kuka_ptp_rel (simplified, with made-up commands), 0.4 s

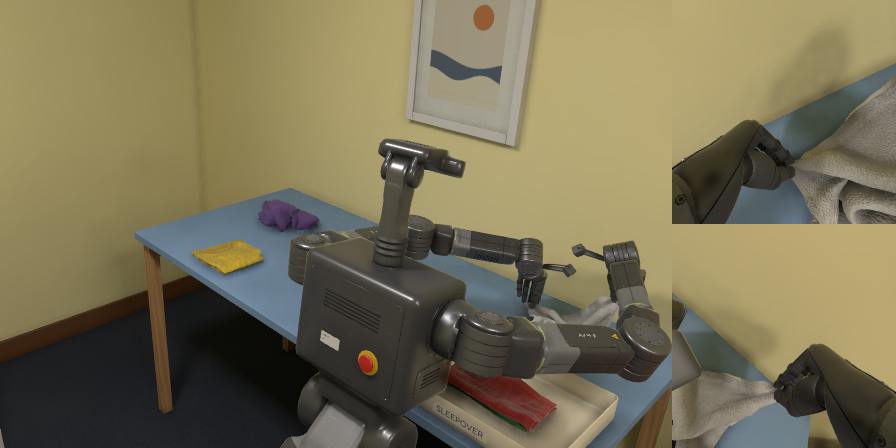R joints 86 36 -67 73 -126 58 -151, 719 -221 919, 20 3 -98, 97 14 21, 0, tips 15 38 124, 21 50 126, 4 48 124, -12 47 121, -28 49 109. L joints 93 -3 -95 48 51 -69 76, 694 -20 823, 4 1 -100, -96 -27 -4, 0, tips 15 -37 126, 22 -52 126, 4 -52 126, -13 -47 122, -28 -49 109. Torso joints 208. Base. Camera -838 -694 1721, 67 63 -40, 70 -71 3

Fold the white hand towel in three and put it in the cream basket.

R: PTP_REL {A1 -0.04, A2 0.64, A3 -0.19, A4 2.41, A5 -2.05, A6 1.70, A7 3.85}
L: PTP_REL {A1 2.77, A2 4.46, A3 1.22, A4 7.40, A5 -0.92, A6 -0.91, A7 -1.07}
L: GRIP(0.0)
